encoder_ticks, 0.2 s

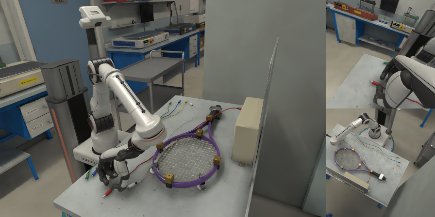R joints 28 20 92 -69 123 125, 402 -338 18, -4 -30 -95, -99 12 1, 9, tips 24 45 155, 25 89 157, 9 62 105, -14 57 94, -30 56 84. Torso joints 288. Base. Camera 870 -755 619, -43 79 -44, 89 46 -5
2364,2272,3100,1259,3450,3475,9,24,45,155,25,89,157,9,62,105,-14,57,94,-30,56,84,288,0,0,2048

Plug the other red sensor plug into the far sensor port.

2368,2280,3111,1277,3412,3509,9,24,45,155,25,88,157,9,62,105,-14,57,94,-30,55,85,288,0,0,2048
